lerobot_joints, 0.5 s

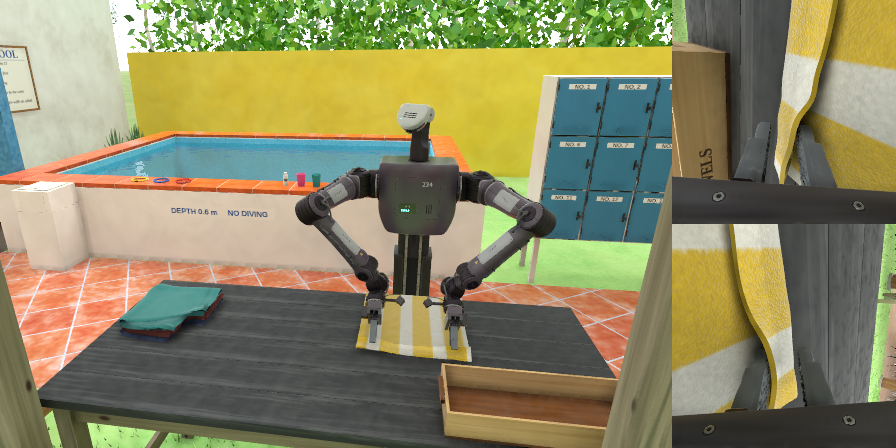R joints 89 27 -145 114 -11 -69 57, 465 -127 28, 77 0 -64, 64 0 77, 24. L joints 87 30 -145 115 -1 -69 47, 464 137 28, 77 1 -63, -63 -1 -77, 23. Torso joints 765. Base. Camera 1751 -38 898, -93 -15 -34, -16 99 -1
{"right_j1.pos": 88.6, "right_j2.pos": 26.6, "right_j3.pos": -144.5, "right_j4.pos": 114.2, "right_j5.pos": -11.0, "right_j6.pos": -68.5, "right_j7.pos": 56.9, "right_grip.pos": 22, "left_j1.pos": 87.1, "left_j2.pos": 30.1, "left_j3.pos": -145.3, "left_j4.pos": 114.8, "left_j5.pos": -1.5, "left_j6.pos": -69.3, "left_j7.pos": 47.1, "left_grip.pos": 21, "t1.pos": 765.1, "forward.pos": 0.0, "left.pos": 0.0, "turn_left.pos": 0.0}

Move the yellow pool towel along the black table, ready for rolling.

{"right_j1.pos": 88.6, "right_j2.pos": 28.7, "right_j3.pos": -142.3, "right_j4.pos": 115.1, "right_j5.pos": -13.3, "right_j6.pos": -67.9, "right_j7.pos": 56.4, "right_grip.pos": 33, "left_j1.pos": 87.3, "left_j2.pos": 32.6, "left_j3.pos": -142.7, "left_j4.pos": 115.9, "left_j5.pos": -4.2, "left_j6.pos": -67.9, "left_j7.pos": 46.3, "left_grip.pos": 33, "t1.pos": 764.5, "forward.pos": 0.0, "left.pos": 0.0, "turn_left.pos": 0.0}
